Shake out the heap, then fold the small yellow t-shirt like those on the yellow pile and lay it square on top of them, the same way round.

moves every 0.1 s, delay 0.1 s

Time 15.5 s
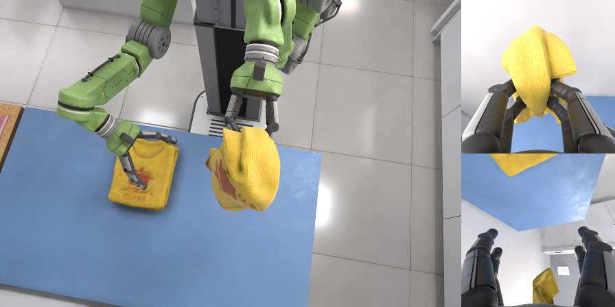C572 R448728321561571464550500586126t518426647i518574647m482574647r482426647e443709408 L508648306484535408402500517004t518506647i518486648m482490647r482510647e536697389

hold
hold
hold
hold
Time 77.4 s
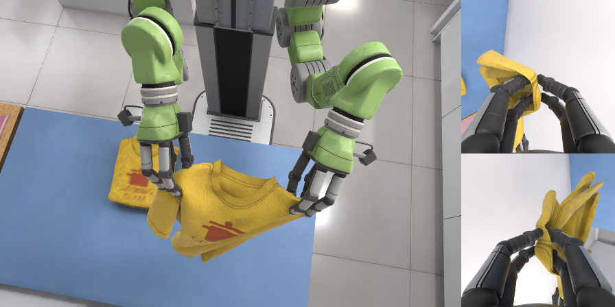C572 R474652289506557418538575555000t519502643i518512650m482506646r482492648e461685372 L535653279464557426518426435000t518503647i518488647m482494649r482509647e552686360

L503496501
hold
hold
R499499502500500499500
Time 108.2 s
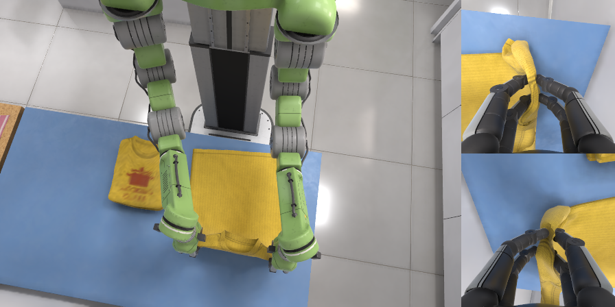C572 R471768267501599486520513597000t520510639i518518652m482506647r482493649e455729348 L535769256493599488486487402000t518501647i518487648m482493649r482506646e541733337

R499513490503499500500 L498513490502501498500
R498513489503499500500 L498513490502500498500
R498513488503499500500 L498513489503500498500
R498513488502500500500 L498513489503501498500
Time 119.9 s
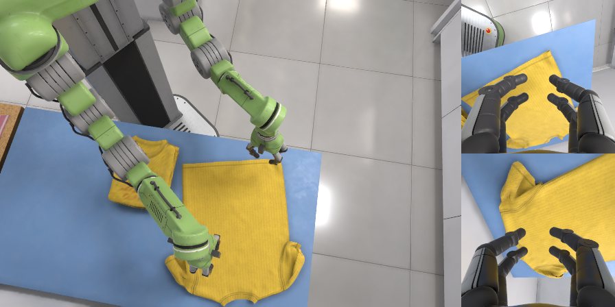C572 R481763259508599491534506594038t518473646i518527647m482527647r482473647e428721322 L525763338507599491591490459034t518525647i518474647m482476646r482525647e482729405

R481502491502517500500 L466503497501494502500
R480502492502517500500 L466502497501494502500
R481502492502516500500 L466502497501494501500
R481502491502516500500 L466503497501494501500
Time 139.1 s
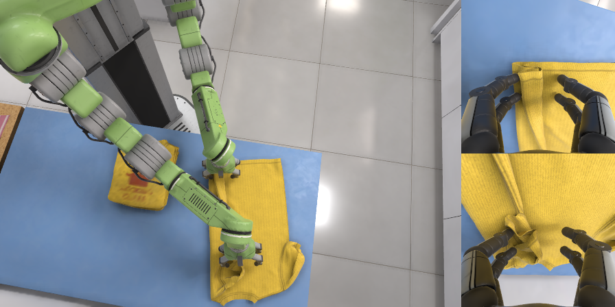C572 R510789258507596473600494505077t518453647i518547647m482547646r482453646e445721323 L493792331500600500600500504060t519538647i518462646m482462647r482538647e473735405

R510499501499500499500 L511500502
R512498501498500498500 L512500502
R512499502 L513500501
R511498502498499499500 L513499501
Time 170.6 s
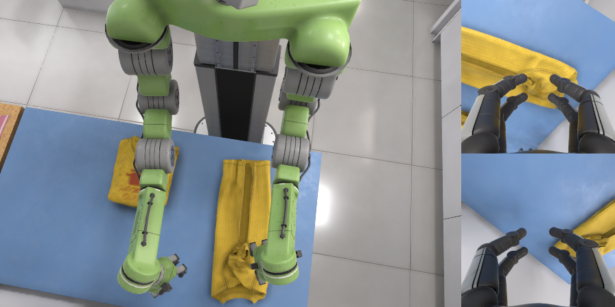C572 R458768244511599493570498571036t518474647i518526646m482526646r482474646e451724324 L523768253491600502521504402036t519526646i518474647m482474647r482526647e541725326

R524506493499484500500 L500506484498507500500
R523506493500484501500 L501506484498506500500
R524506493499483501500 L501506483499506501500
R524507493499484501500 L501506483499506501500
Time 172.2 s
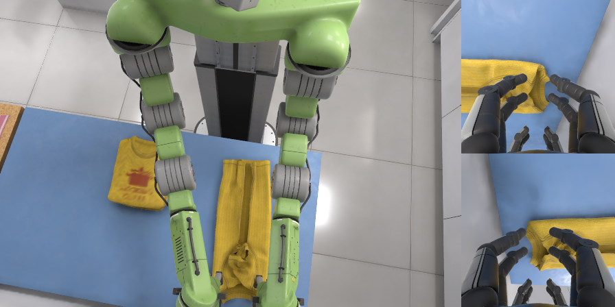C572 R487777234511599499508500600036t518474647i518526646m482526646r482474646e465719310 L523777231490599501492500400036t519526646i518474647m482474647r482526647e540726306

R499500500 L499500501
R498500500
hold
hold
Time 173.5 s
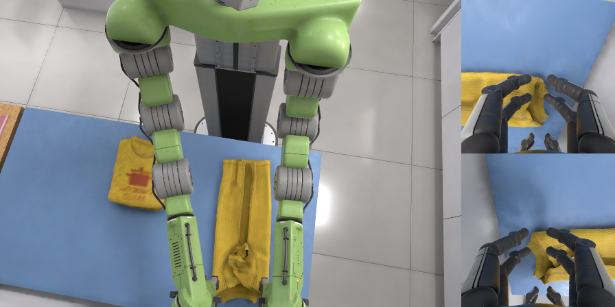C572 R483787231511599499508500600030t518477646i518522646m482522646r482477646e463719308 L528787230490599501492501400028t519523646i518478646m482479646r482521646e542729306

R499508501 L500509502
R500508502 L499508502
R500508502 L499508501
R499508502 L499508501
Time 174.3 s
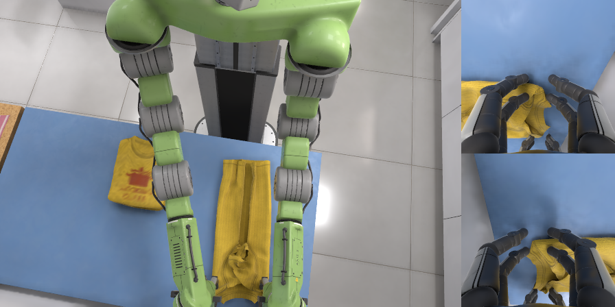C572 R483793231510599499508500600031t518477647i518523647m482523646r482477646e463720307 L529793230490599501492500400030t519524646i518477647m482477647r482523647e542731306

hold
hold
R500499502
R500498503 L499498502
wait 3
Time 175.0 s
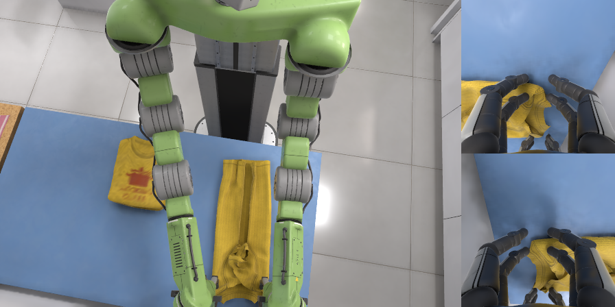C572 R483792231511599499508500600031t518477647i518523647m482523646r482477646e463721308 L529792230490599501493500400030t519524646i518477647m482477647r482523647e542731307

hold
R499501502 L500501501
R500502502 L499502501
R500502501 L499502501
R500502501 L499502502
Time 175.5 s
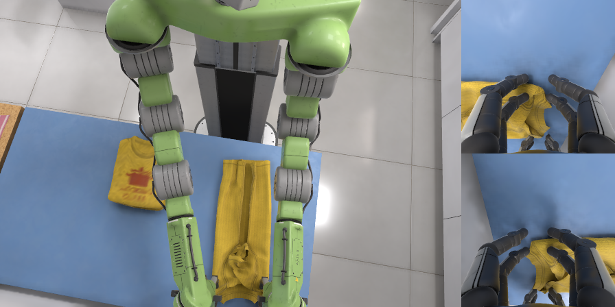C572 R484793231510599499508500600031t518477647i518523647m482523646r482477646e463721307 L528793230490599501493500400030t519524646i518477647m482477647r482523647e542731306

R499502502 L500502502
L499502501
R500501502 L499502501
Rm500501500 L499503502m500499500
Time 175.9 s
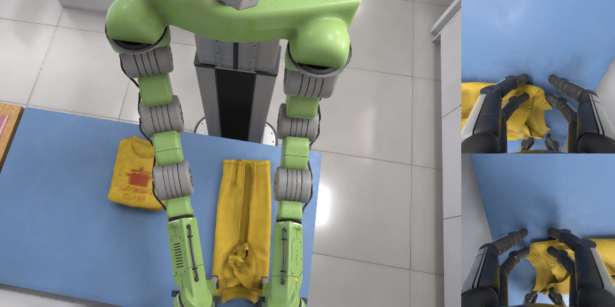C572 R484794231511599499508500600031t518477647i518523646m482523646r482477646e463720307 L528794230490599501493500400031t519524646i518477647m482477647r482523647e542731306

R500502502i500501500 Li500499500
hold
Lm500499500
L500502501
Ri500502501m500501501 Lm500499500
Li500499501
Lt499500501
R500502502500500502500 L499502501500500498500
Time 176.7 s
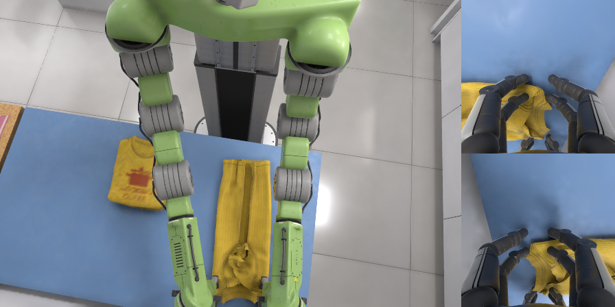C572 R484794231510599499508500600031t518477647i518523646m482523647r482477646e463720307 L528794230490599501493500400030t519523646i518477646m482477646r482523647e542731306

R500502502501500505500m500502500 L499503502500500496500
R500502502501500505500 L499503502499500495500i500499501
R500502501500500505500 L499503502499501495500
R500502501500500506500m500502501 L499503502500501495500t500501500m500499501
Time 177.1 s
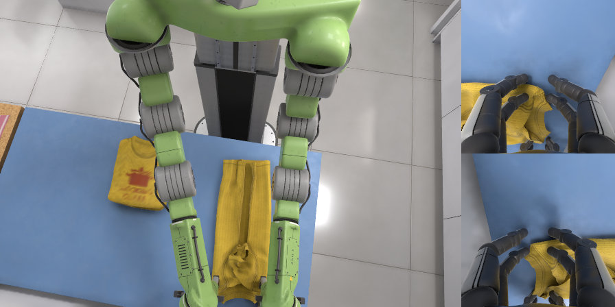C572 R484794231504600500508500600032t518476647i518524647m482523646r482477646e466718306 L528794230496600500492500400031t518523647i518476647m482477646r482523647e540731307

R499502502500500506500i500499500 L499503501500500495500t501500500
R499502502i500499500
Rm500502502 L500503501i500501499m500498502
R499503502500500501500
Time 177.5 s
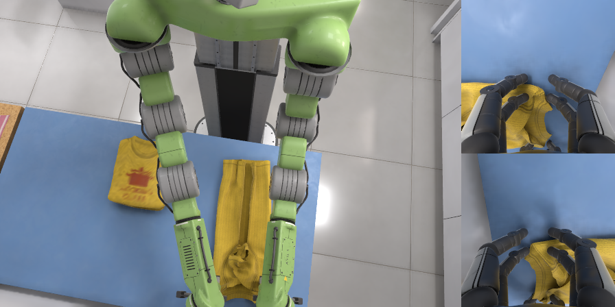C572 R484794231499600500508500600031t518476647i518524647m482523646r482477646e467716305 L528794230500600500492500400031t519523647i518476647m482477646r482523647e539731306

L500502501
hold
Lm500498502
Rm500503502
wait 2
R499503502t500505500i500494500m500496501r500504500 L500503502t500494499i500505500m500505500r500495500
R499503503m500495500 L500503503t500494500
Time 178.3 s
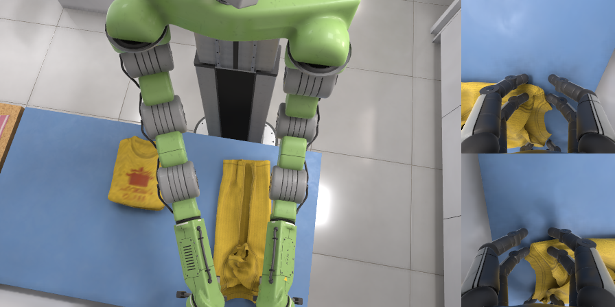C572 R484794231499600500508500600031t518477647i518523647m482523647r482477646e467716305 L528794230500600500492500400030t519523647i518477646m482477647r482523647e539731306

R499503504t500505500i500494500m500495500r500504500 L500503503t500494500m500505500r500495500
R499503504t500505500i500494500m500495500r500505500 L500502503t500495500i500505500m500505500r500495500
R499502503t500505500i500494500m500496500 L500502503t500495500i500505500m500504500r500495500
R499502504t500505500i500494500m500496501r500505500 L500502503500500499500t500495500m500504500r500495500
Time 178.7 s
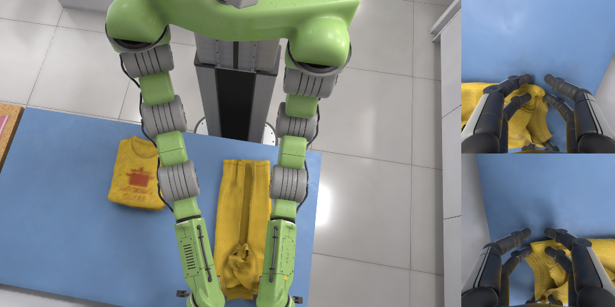C572 R484794232498600500508500600017t518483647i518516647m482518646r482482646e467717306 L528794231500600500492500400017t519515647i518483646m482482646r482517647e539732307

R499502504t500505500i500494500m500496501r500505500 L500502504t500495500i500505500m500504501r500494500
R499502504t500505500i500494500r500505500 Lt500495500i500505500r500494500
R499502504t500505500i500494500m500496501r500505500 L500502503t500495500i500505500m500503501r500494499
Rt500505500i500494500m500496501r500505500 L500502503t500495500i500505500m500504500r500493499
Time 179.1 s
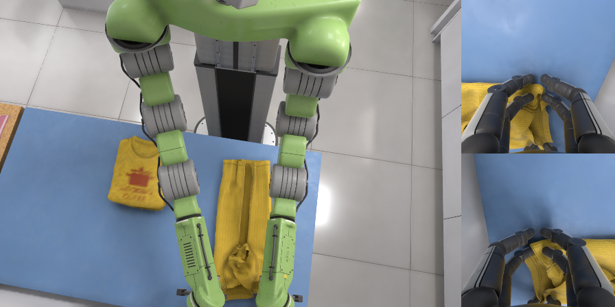C572 R484794233498600500508500600004t518490647i518509647m482513646r482487647e467719307 L528794232501600500492500400005t519509647i518488647m482486646r482513648e539732308

R499502503t500505500i500494500m500496501r500505500 L500502504t500495500i500505500m500505500r500492499
R499503504t500505500i500494499m500495500r500506500 L500503504t500495500i500505500
R499503504t500506500i500494499m500495500r500507500 Lt500494500i500505500m500504501r500492499
Rt500507499m500499500r500507499 Li500506499m500499500r500496498
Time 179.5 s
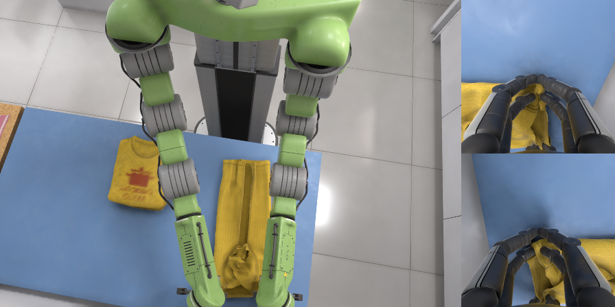C572 R484794233499600500508500600000t518493648i518506648m482510647r482489648e467720308 L528794232501600500492500400000t519505648i518492647m482489646r482511649e539732309

Rt500505498i500493497m500496499r500507497 Li500508499m500499500
Rt500513493i500480490m500484493r500518491 Lt500494497i500507497m500504498r500490496
Rt500520488i500469481m500473485r500529483 Lt500487493i500517491m500515494r500480491
Rt500526484i500461474m500465479r500536477 Lt500479488i500528483m500526488r500469484
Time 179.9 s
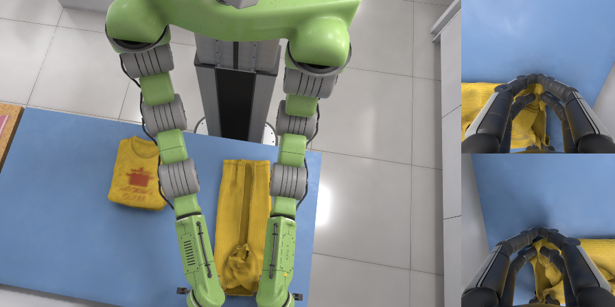C572 R484794233499600500508500600000t518495647i518506648m482509647r482492647e467720308 L528794232501600500492500400000t519504648i518492649m482489646r482510648e539733309

Rm500466479 Lt500474484i500536476m500533481r500463477
Ri500462474 Lt500475484i500536476
hold
Lr500465477
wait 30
R499496504500500500500 L500495503499500500500
R499489506499500499500 L500488505498500501500
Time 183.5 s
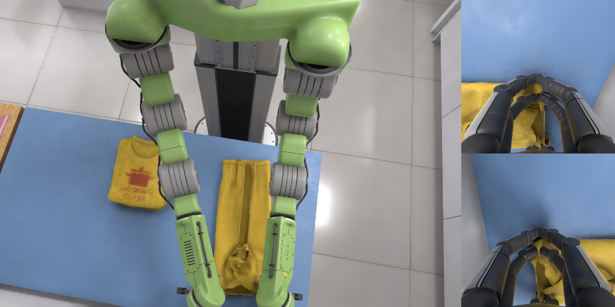C572 R484794234499600500508500600000t518496647i518505648m482509647r482493647e467721309 L528794232501600500492500400000t519502647i518492648m482492645r482507647e540733310

R499484505498500499500 L500483505498500501500
R499482505497500499500 L500481505498500501500
R499482505 L500482505498500501500
R499483506498500499500 L500482505498500501500
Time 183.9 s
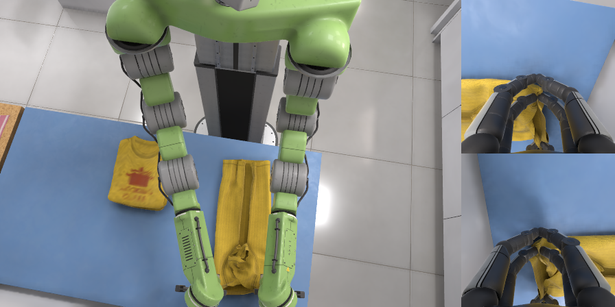C572 R484787235500600496508503600000t518496647i518505648m482509647r482493647e466723313 L529787234499600496492496400000t519502647i518492648m482492645r482507647e540733313

R500480507497500498500 L500480507497500502500
R500477510497500498500 L500476509497500502500
R500474512496500498500 L500475512497501502500
R500474512496499498500 L501474512497501502500
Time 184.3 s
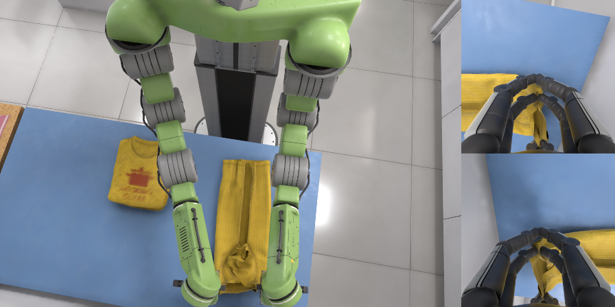C572 R484778238503600492508508599000t518496647i518505648m482509647r482493647e464726319 L529778237496600492492491401000t519502647i518492648m482492645r482507647e541732318

R500475512497499498500 L501475512497500503500
R500476512497500498500 L500476511497500503500
R500479513497500499500 L501479513497500502500
R501482515497500499500 L501482515497500501500
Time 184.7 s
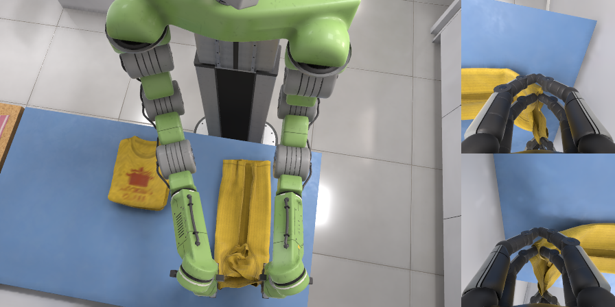C572 R484767243505599485508514599000t518496647i518505648m482509647r482493647e463726325 L529767242492599486492485401000t519502647i518492648m482492645r482507647e543730324

R501483516497500499500 L500484516497500501500
R501484517497500500500 L500484517497500501500
R501484516497499500500 L501483517497500501500
R500485515497500500500 L501484515497501501500
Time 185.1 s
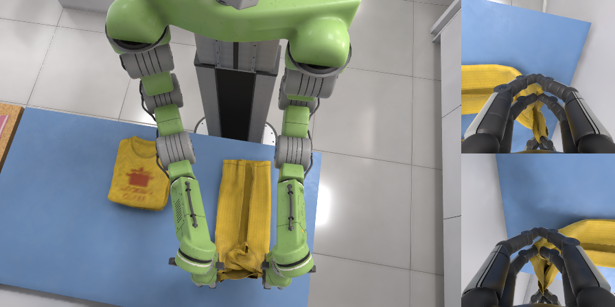C572 R485760250506598480508520598000t518496647i518505648m482509647r482493647e463727332 L529760248490598481493480402000t519502647i518492648m482492645r482507647e544730332

R500490510498500500500 L500491509498501500500
hold
hold
hold
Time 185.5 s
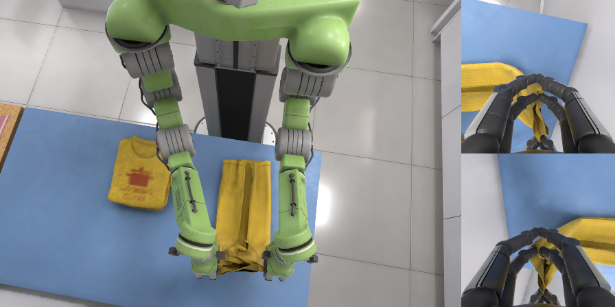C572 R485757253506597477507522597000t518496647i518505648m482509647r482493647e462728334 L530757251490597478492477403000t519502647i518492648m482492645r482507647e544730334

L500499501
hold
hold
L500498502
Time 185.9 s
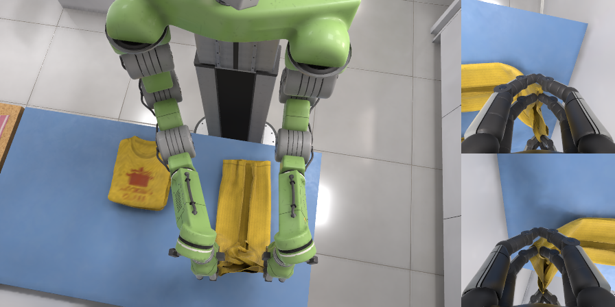C572 R485757252506597478507522597000t518496647i518505648m482509647r482493647e462728334 L530757251490597478492478403000t519502647i518492648m482492645r482507647e544730334

hold
L500500501
hold
hold
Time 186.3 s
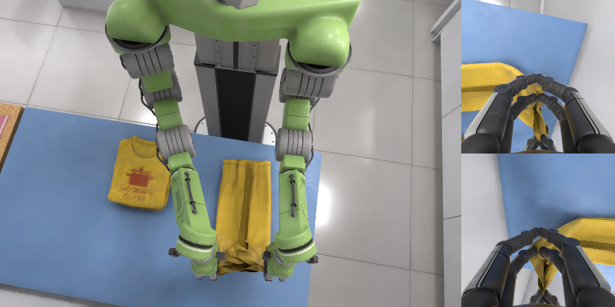C572 R485757252506597478507522597000t518496647i518505648m482509647r482493647e462728334 L530757251490597478492478403000t519502647i518492648m482492645r482507647e544730334

hold
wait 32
B496500499
B487499499
B474498500
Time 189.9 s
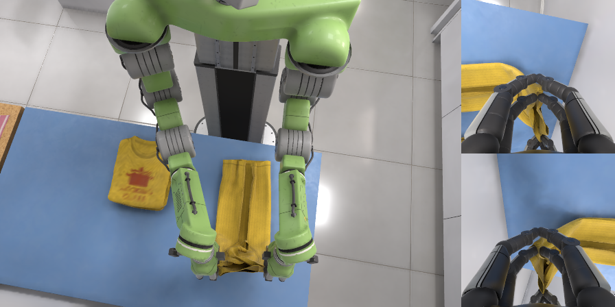C572 R485757253506597478508522597000t518496647i518505648m482509647r482493647e462728337 L530757252490597479492478403000t519502647i518492648m482492645r482507647e544730336

B462497500
B452496500
B445496500
B440495500
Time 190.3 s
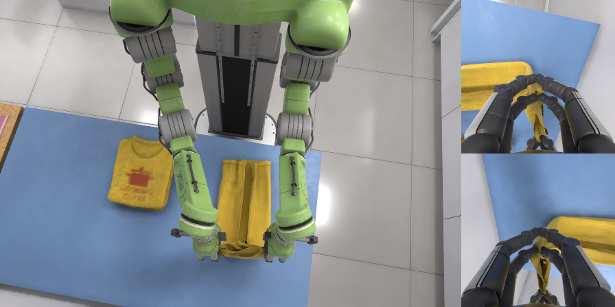C572 R487757272506597478507522597000t518496647i518505648m482509647r482493647e464728357 L531757270490597478492478403000t519502647i518492648m482492645r482507647e546730357

B438495500
B437495501
B439495500
B444495500
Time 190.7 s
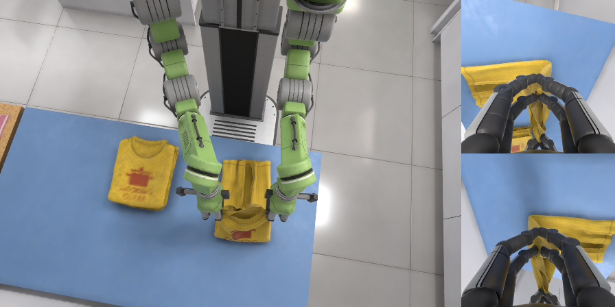C572 R489757299506597478507522597000t518496647i518505648m482509647r482493647e466728384 L533757298490597479492478403000t519502647i518492648m482492645r482507647e548730383

B452496500
B461497500
B471498500
B484499500
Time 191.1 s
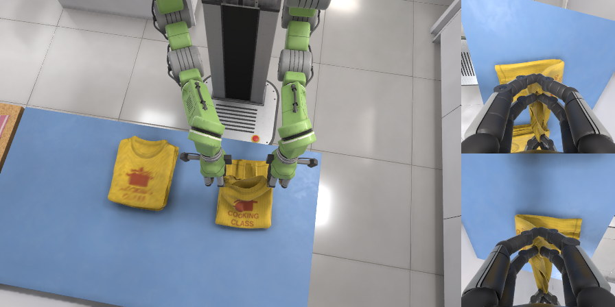C572 R490756320506597477507522597000t518496647i518505648m482509647r482493647e467728402 L535756318490597478492477403000t519502647i518492648m482492645r482507647e549730401

hold
hold
hold
hold
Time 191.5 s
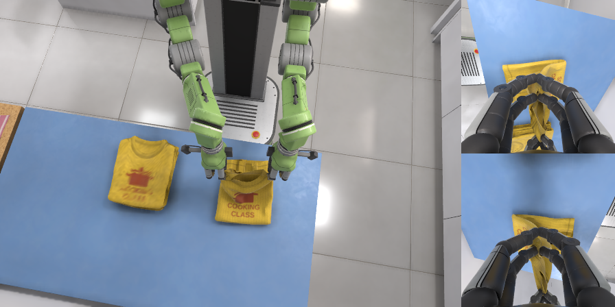C572 R490757321506597478507522597000t518496647i518505648m482509647r482493647e467728403 L535757320490597479492478403000t519502647i518492648m482492645r482507647e549730402

hold
hold
hold
hold
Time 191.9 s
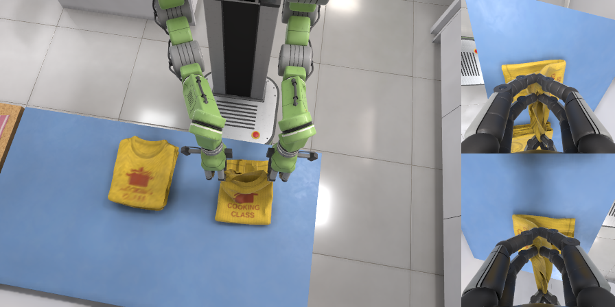C572 R490757321506597477507522597000t518496647i518505648m482509647r482493647e467728403 L535756320490597478492477403000t519502647i518492648m482492645r482507647e549730402

hold
hold
hold
hold
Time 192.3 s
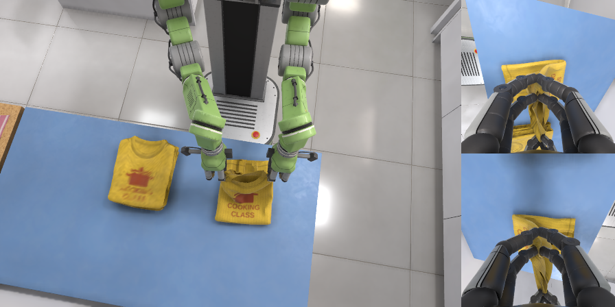C572 R490757321506597478507522597000t518496647i518505648m482509647r482493647e467728403 L535757320490597479492478403000t519502647i518492648m482492645r482507647e549730402

hold
hold
hold
hold
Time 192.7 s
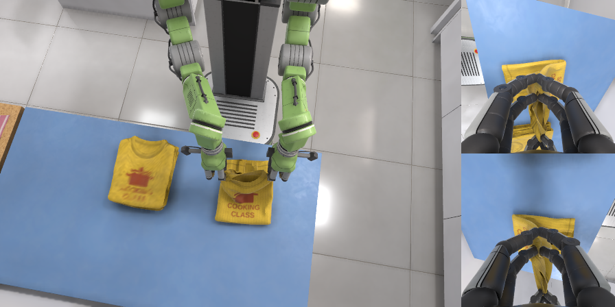C572 R490757321506597478507522597000t518496647i518505648m482509647r482493647e467728403 L535757320490597478492478403000t519502647i518492648m482492645r482507647e549730402

hold
hold
hold
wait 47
R500505506499500500500 L500505505499500500500
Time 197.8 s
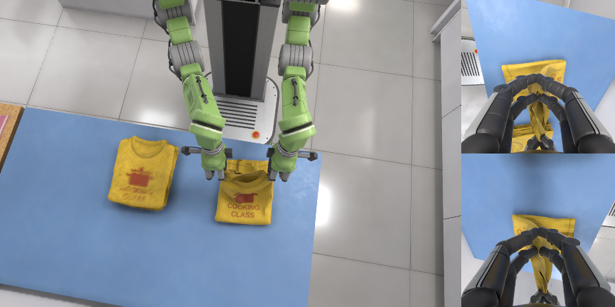C572 R490757321506597478507522597000t518496647i518505648m482509647r482493647e467728403 L535757320490597478492478403000t519502647i518492648m482492645r482507647e549730402

R500511511498500500500 L500512509
R500514513498500500500 L500514511498500500500
R500514512498500500500 L501513511
R500514512 L501514511498499501500
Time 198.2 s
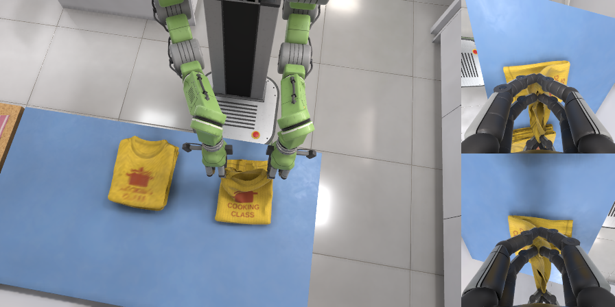C572 R491763325506597475507525597000t518496647i518505648m482509647r482493647e466733409 L535762324490597476492475403000t519502647i518492648m482492645r482507647e550735408

R500514512498500500500 L501515510498499501500
R500514512 L501514510
R500514511498500500500 L501514510498500500500
R500514510498500500500 L500514509
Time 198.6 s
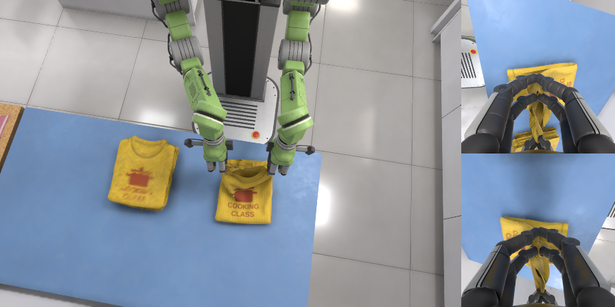C572 R491769330506596472507527596000t518496647i518505648m482509647r482493647e465738415 L536769327489596473493473404000t519502647i518492648m482492645r482507647e551740414

R500514510498500500500 L500514509498500500500
R500514510498500500500 L500513509498500500500
R500514510497500500500 L500513509497500500500
R500514509 L501514509497500500500
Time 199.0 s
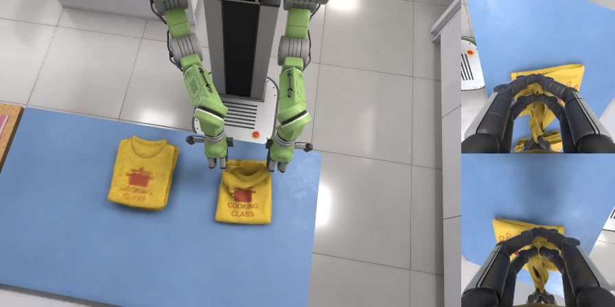C572 R491775334506595469507531595000t518496647i518505648m482509647r482493647e464743422 L536775331489595470493469405000t519502647i518492648m482492645r482507647e551744421

R500513509498500500500 L501514509498500500500
R500514510497500500500 L501514509498500500500
R500514509 L500513508498500500500
R500512507 L500512507
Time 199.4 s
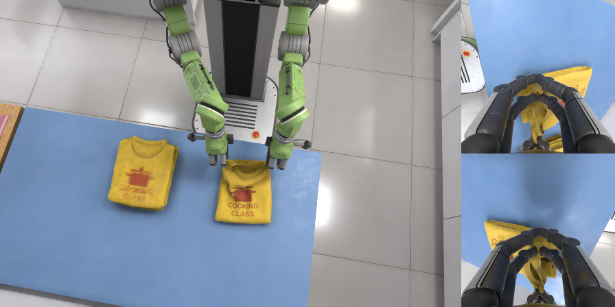C572 R491782338506594466507534594000t518496647i518505648m482509647r482493647e462747428 L536781334489594467493466406000t519502647i518492648m482492645r482507647e552747427

R500510505 L500510505499500500500
R500509505499500500500 L500510504
R500510505 L500510505
R500510505 L500509505
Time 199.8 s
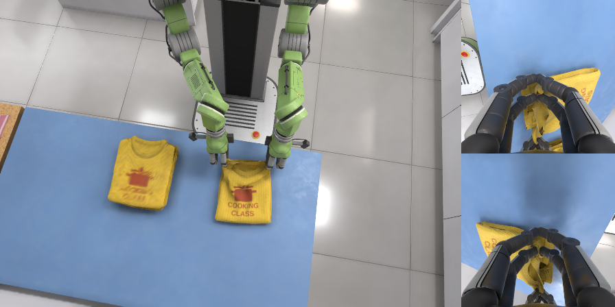C572 R491786339506594465507534594000t518496647i518505648m482509647r482493647e461748431 L537786336489594467493466406000t519502647i518492648m482492645r482507647e553749431

R500508504 L500509504
R500505503 L500505503
L500501501
hold
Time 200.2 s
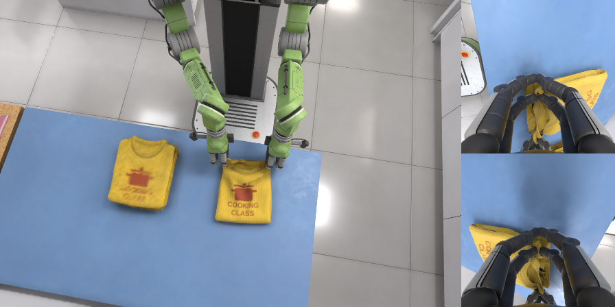C572 R491789340506594465507534594000t518496647i518505648m482509647r482493647e461749432 L537789337489594467493466406000t519502647i518492648m482492645r482507647e553749432

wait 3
R501500501 L500500501
hold
hold
R500499500
hold
hold
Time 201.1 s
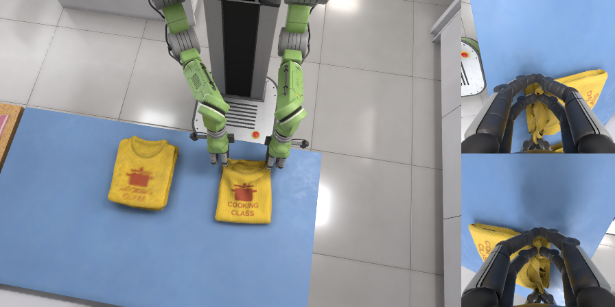C572 R492789340506594465507534594000t518496647i518505648m482509647r482493647e461749432 L537789337489594467493466406000t519502647i518492648m482492645r482507647e553749432

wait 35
R499501501503500500500 L500500501503500500500
R499501502506500500500 L500501502506500499500
R499501501507500500500 L501502501507500498500
R499502501507500501500 L501501501507500498500
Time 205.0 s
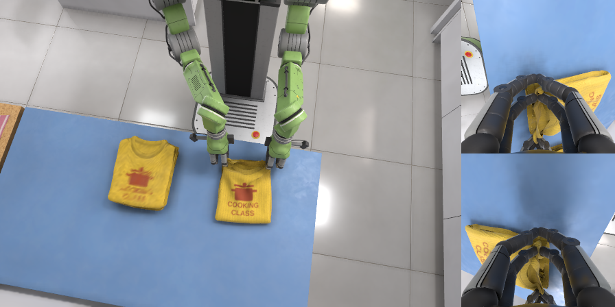C572 R491789341506595471507529595000t518496647i518505648m482509647r482493647e462748428 L537789337490595472493471405000t519502647i518492648m482492645r482507647e552748428

R499501502507500501500 L501501502507499499500
R499501503507500501500 L501501503507499499500
R499501502507500500500 L501501503507500498500
R499501501507501500500 L500501502506500498500
